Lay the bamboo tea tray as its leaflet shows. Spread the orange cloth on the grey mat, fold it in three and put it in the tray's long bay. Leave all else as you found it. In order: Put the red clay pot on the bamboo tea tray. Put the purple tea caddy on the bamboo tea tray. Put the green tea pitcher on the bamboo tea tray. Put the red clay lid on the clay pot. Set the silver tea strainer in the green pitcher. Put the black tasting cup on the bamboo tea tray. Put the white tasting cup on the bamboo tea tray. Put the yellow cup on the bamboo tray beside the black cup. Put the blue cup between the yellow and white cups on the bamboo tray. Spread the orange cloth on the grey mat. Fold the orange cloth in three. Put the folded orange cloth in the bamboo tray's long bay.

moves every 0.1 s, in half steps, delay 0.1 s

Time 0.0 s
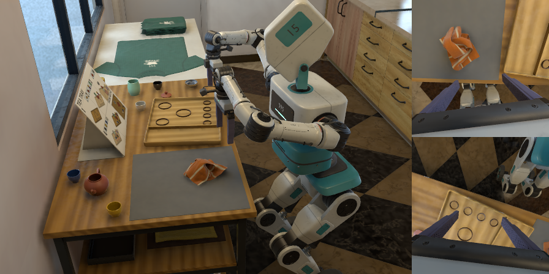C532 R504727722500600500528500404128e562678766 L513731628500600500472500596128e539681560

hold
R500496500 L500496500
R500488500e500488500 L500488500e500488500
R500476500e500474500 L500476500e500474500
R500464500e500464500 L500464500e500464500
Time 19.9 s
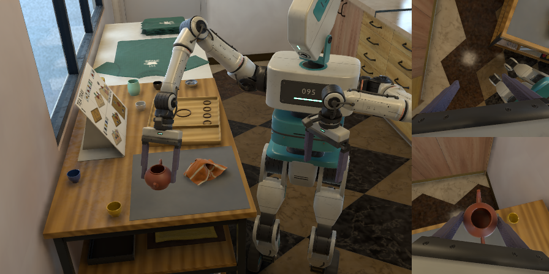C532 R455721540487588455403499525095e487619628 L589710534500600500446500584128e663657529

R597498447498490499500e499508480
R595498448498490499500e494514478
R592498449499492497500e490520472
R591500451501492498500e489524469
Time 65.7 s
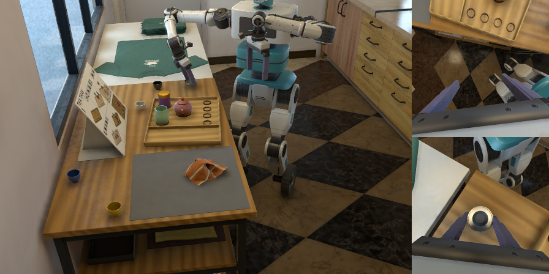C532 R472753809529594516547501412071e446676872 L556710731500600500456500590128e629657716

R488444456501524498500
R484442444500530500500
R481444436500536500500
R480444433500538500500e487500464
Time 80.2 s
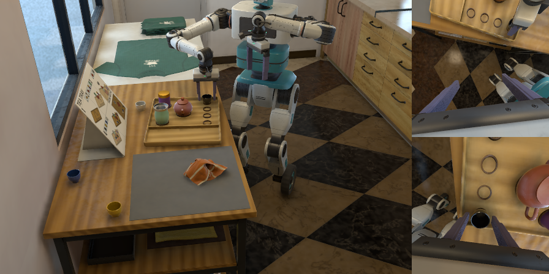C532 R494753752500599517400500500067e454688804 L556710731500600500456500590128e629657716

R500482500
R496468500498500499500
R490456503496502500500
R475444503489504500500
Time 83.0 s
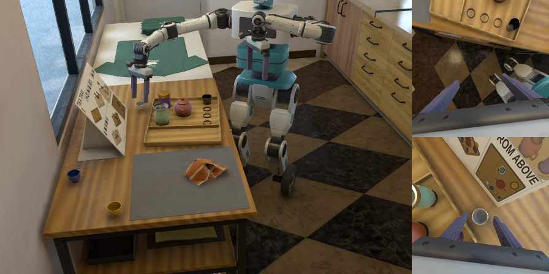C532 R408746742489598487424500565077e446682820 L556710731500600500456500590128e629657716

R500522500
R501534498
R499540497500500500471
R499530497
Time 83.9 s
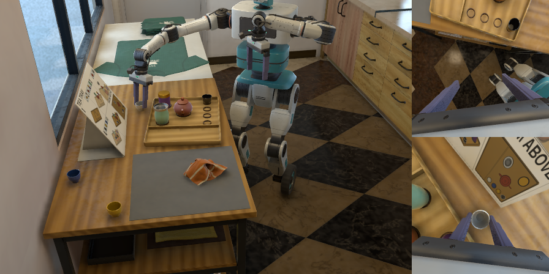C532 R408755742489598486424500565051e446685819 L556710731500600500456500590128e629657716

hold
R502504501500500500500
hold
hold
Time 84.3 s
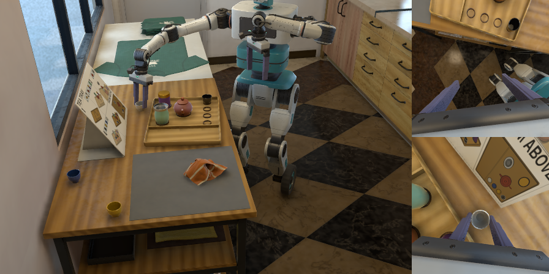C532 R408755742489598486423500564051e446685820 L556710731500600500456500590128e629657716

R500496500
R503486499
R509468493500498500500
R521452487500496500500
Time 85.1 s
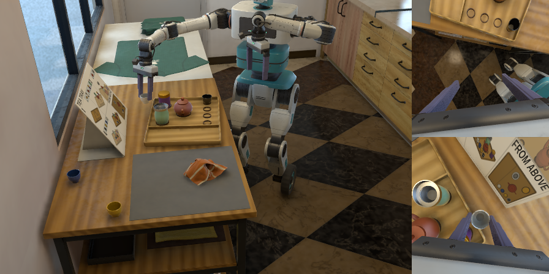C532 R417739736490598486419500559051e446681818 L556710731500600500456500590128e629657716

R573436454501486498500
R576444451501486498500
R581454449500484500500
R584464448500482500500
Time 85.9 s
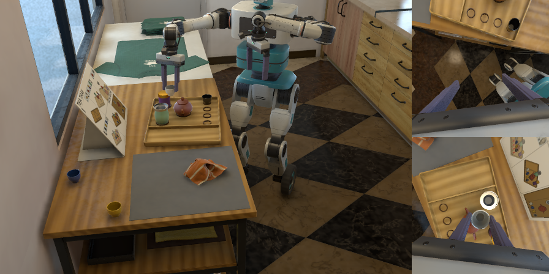C532 R453720714494599485408500538051e456672799 L556710730500600500456500590128e629657716

R585516455498484499500
R581534462498486499500
R578554469498488499500
R576566473498490499500
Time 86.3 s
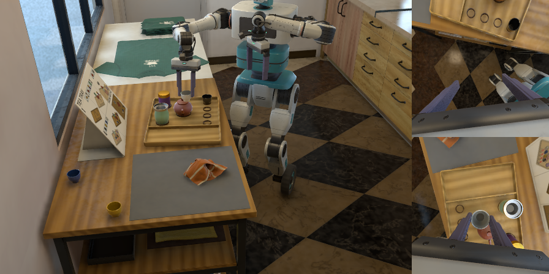C532 R472726705496599484404500527051e464673789 L556710731500600500456500590128e629657716

R574572477500490500500
R571572479500490500500
R560562481498492499500
R545552486498494499500
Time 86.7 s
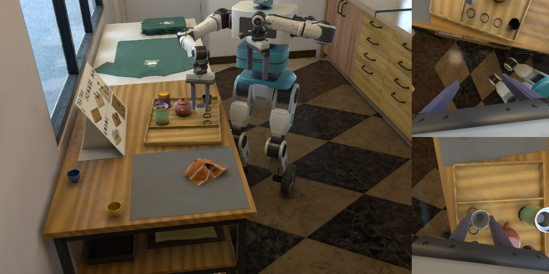C532 R488741700497599484402500520051e470680784 L556710730500600500456500590128e629657716

R527536492
R515520495
R507508499
hold
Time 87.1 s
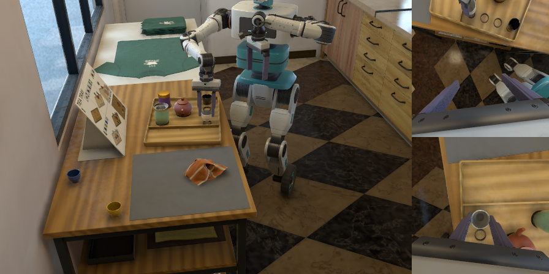C532 R494748699497599483402500518051e474685782 L556710730500600500456500590128e629657716

hold
R500500500
hold
R500504500
R500508500
R501514498
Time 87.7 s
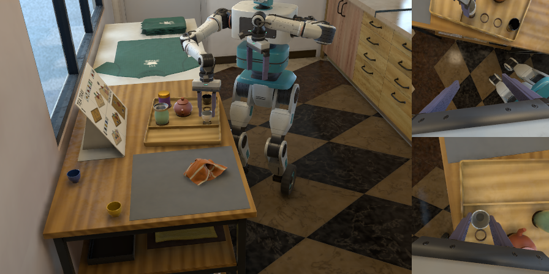C532 R494748699497599483402500518051e474685782 L556710730500600500456500590128e629657716

R501518498
R500516500
R498510499500500500515
R498506499
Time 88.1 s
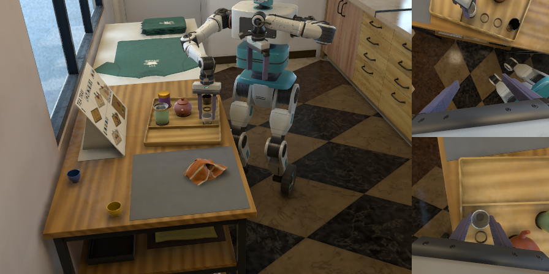C532 R494752699497599483402500518051e474687782 L556710730500600500456500590128e629657716

R500502500
hold
hold
hold
R500492500 L506502496500504500500
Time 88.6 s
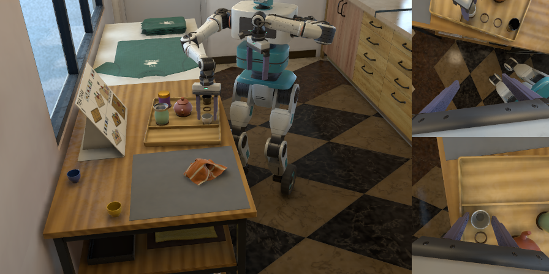C532 R494753699497599483402500518066e474687782 L556710730500600500456500590128e629657716

R500484500 L515504489500510500500
R498468504 L528510479500518500500
R499452508 L540514471500526500500
R498432516 L553518459500534500500
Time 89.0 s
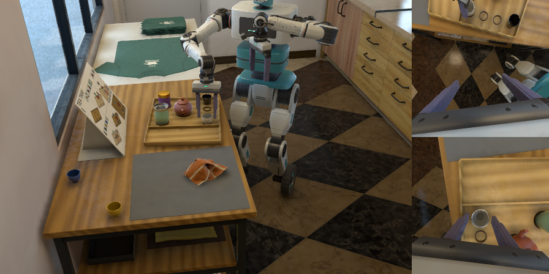C532 R494749699497599483402500518066e474685782 L560711728500600500463500593128e632658716

R497418523503500499500 L565520451500542500500
R493410532504500500500 L571522447500544500500
R493414543504498500500 L569522448498544499500e572518514
R489430558504500500500 L559520457498538499500e557514515
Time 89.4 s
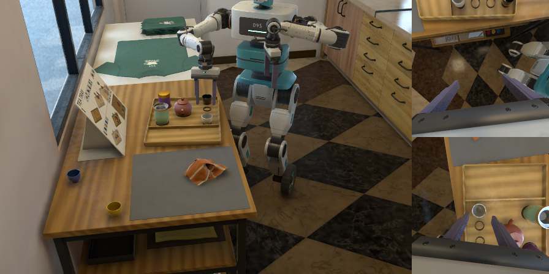C532 R493732704497599484402500518066e470677784 L573715718500600501492499600128e647664717

R486448572507500499500 L546516467498530499500e542512513
R484470586510500497500 L531510476498520499500e529508510
R482484596510500497500 L519506486501512498500e513500505
R480496606510500497500e450488570 L507502492501506498500e504498502
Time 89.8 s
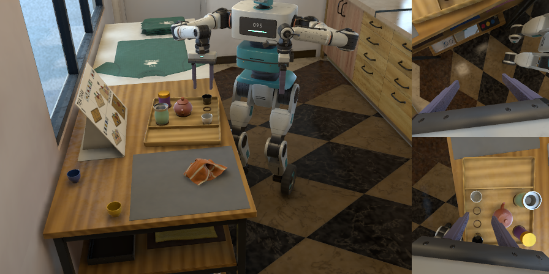C532 R490720719498599488402500517066e461673793 L584719711499600500516500599128e657667721

R479502608510500497500e451484577 Le500498500
R479502608512500498500e459492574
R482502603512500498500e465486574
R483502588510500497500e472488568
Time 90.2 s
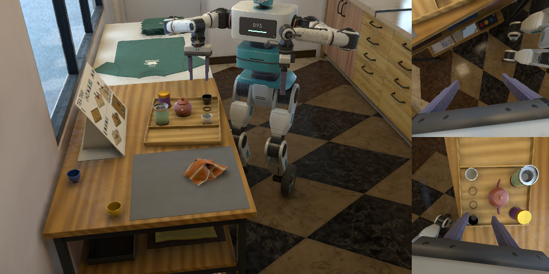C532 R485719742499600494402500517066e450671809 L585719710500600500518500598128e658667721

R486502570507500499500e479496556
R491502548507500499500 Le498504499
R497502529e493502521
R499502513e499494508
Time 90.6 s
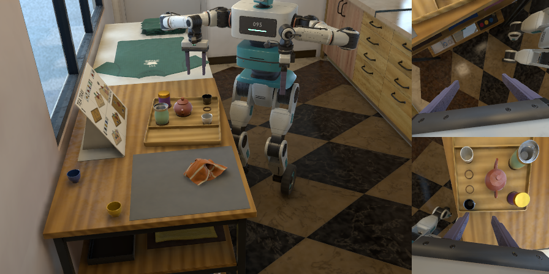C532 R481719758500600499402500517066e445670821 L585719710500600500518500598128e658666721

Re498498504 L500498500
hold
hold
hold
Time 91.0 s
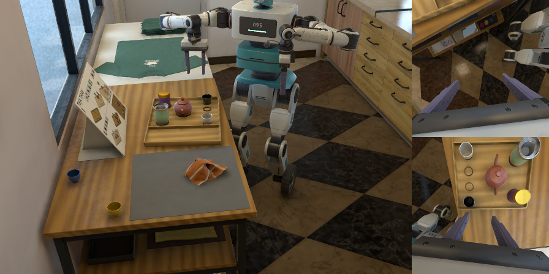C532 R481719760500600500402500517066e444670822 L585719710500600500518500598128e658667721

hold
B500500503
B502500512
B504500525
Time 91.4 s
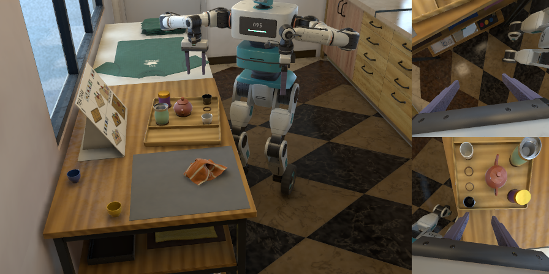C532 R482719759500600500401500517066e444670822 L586719710500600500518500598128e658667721

L503500499 B507500538
R502500496 B508500550
B510501559
B511501566
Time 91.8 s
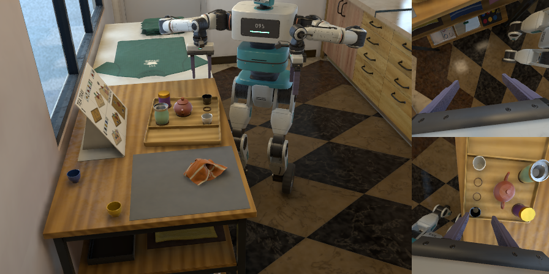C532 R490719744500600500400500504066e445670805 L600719709500600500505500600128e669667728

B512501571
L502500501 B512501574
L502500501 B512501574
B511501572
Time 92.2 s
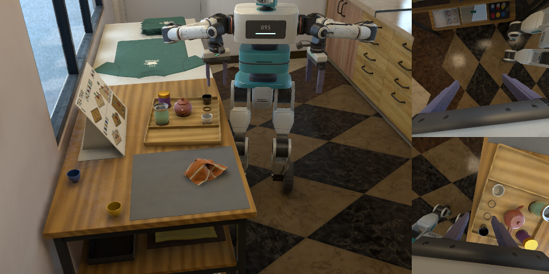C532 R510719722500600500402500482066e452670772 L625719712500600500483500599128e687667745

B511500567
B510500560
B508500551
L498500499 B506501540
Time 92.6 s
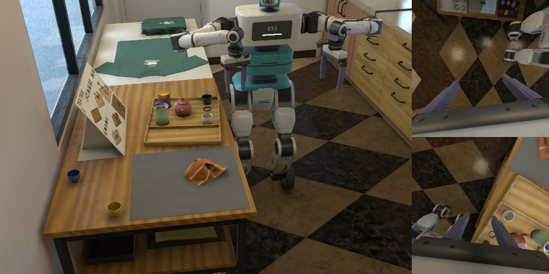C532 R531719706500600500407500463066e465670742 L645719719500600500464500593128e700667764

B505501528
B503500515
R497500501 L496500498 B502500504
B505500499
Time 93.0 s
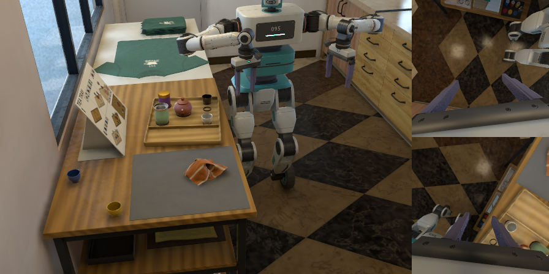C532 R540719701500600500410500456066e473670730 L653719722500600500457500590128e705667774

L500500500 B511500498
B518500498
L501502498500500500500 B525500498
B531500498
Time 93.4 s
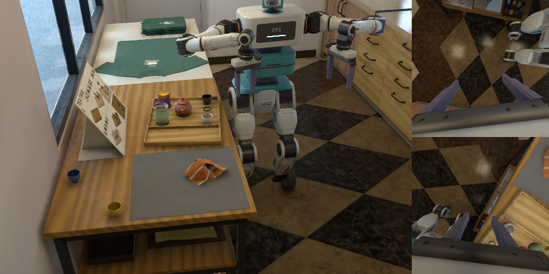C532 R539719696500600500410500457066e473670727 L653719716500600500458500591128e705667768

B536500497
B541499496
B545499496
B550500496
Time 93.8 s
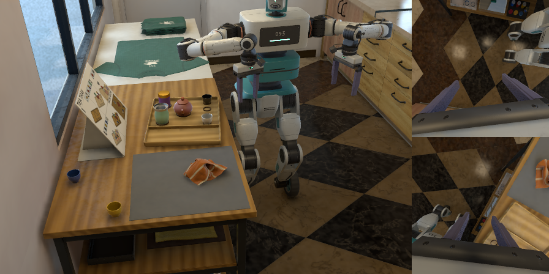C532 R541719680500600500409500458066e475670712 L654719699500600500459500591128e707667752

B555500496
B559500495
B562500495
B565500495
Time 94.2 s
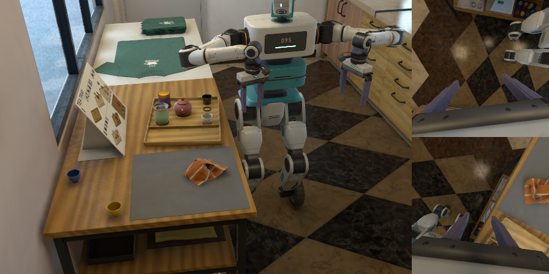C532 R543719656500600500409500459066e477670690 L657719673500600500460500592128e711667727

B567499494
B569499494
B571500494
B572500494
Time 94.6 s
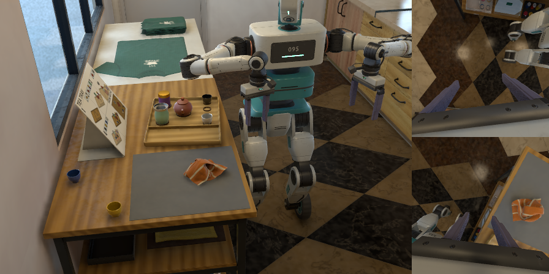C532 R546719627500600500408500461066e480670663 L659719642500600500461500592128e714667695

B572500494
B572499494
B572499494
B571500494
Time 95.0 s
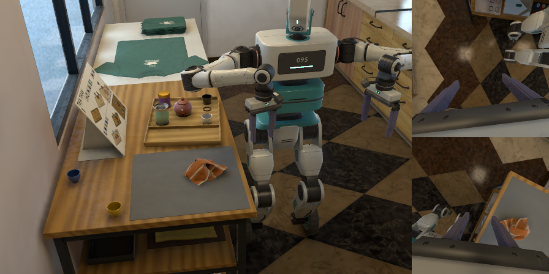C532 R547719596500600500407500462066e483670633 L662719609500600500463500593128e717667661

B568500494
B566500494
B564500495
B561500495
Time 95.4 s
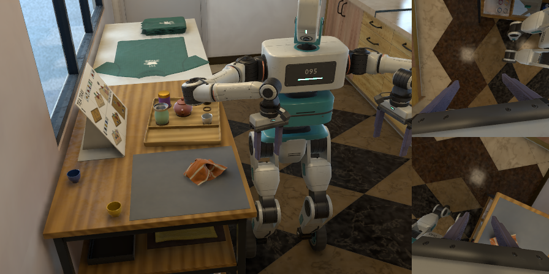C532 R549719567500600500407500464066e485670605 L663719578500600500465500594128e720667629

R500500500 B557499495
B552499496
B548500496
B543500496
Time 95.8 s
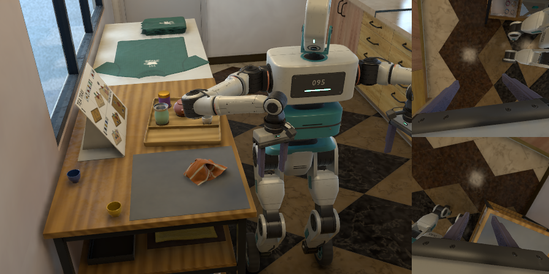C532 R549719543500600500406500465066e486670581 L664719552500600500466500594128e721667601

B538500497
B533500498
B528500498
B521500498
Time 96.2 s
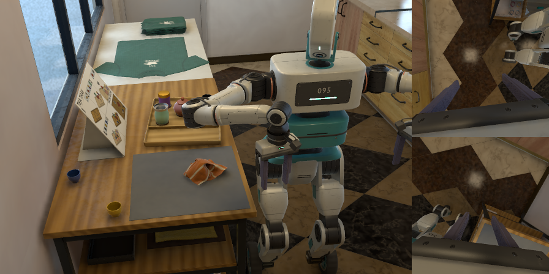C532 R550719527500600500406500466066e486670565 L664719536500600500467500594128e722667583

B515500498
B509500499
hold
B500500497
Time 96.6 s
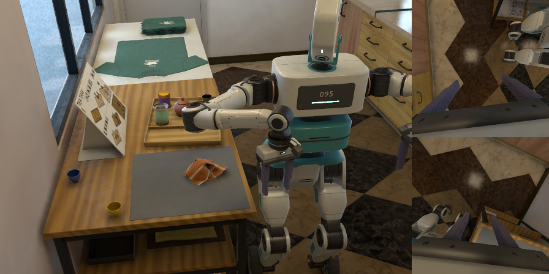C532 R550719521500600500406500467066e487670558 L664719529500600500467500595128e722667575

B500500492
B500500487
B501500483
B501500478
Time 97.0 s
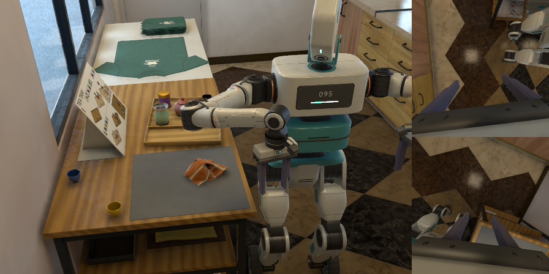C532 R547719523500600500405500469066e485670561 L661719528500600500470500595128e721667572

B501500473
L498500499 B500500468
R497500501 B500500463
B501500459
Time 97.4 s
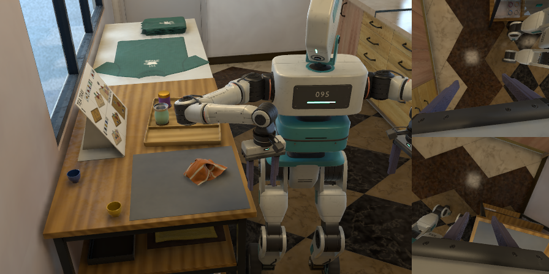C532 R537719528500600500403500478066e480670570 L652719523500600500479500598128e716667563

B501500455
B501500451
B501500446
B501500442
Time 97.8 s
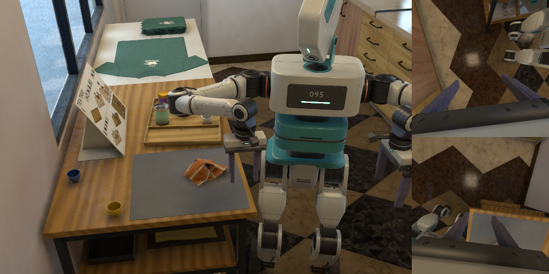C532 R523719538500600500400500492066e472670587 L636719516500600500493500600128e705667547

L498500499 B500500439
B500500436
B501500433
B501500430
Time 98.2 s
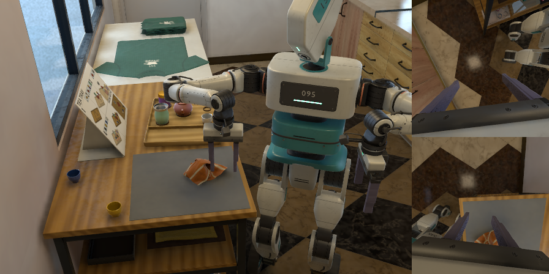C532 R507719554500600500401500511066e467670611 L613719511500600500512500599128e688667528

B501500427
R499500502 B501500424
B501500422
B501500420
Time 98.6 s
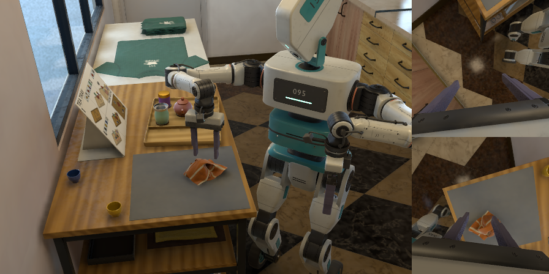C532 R492719577500600500406500533066e466670641 L586719510500600500534500594128e663667511

B501500419
R500500500500502500500 B501500417
B501500416
B502500415
